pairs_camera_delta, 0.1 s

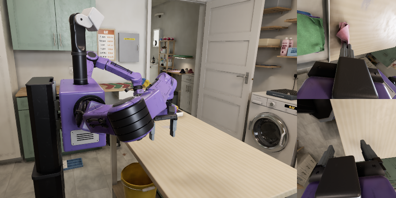R 57 147 836, -3 97 24, 91 -7 40, 85. L -53 62 1401, 15 97 -16, 36 -21 -91, 3. Base. Camera 1357, 2 -97 -24

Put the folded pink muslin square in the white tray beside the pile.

R: position x=+0 y=+0 z=+0 | L: position x=-3 y=+1 z=+6 rotation rx=-0.9 ry=-0.4 rz=-0.4 grip=-3 | base forward=+0 left=+0 turn_left=+0.0
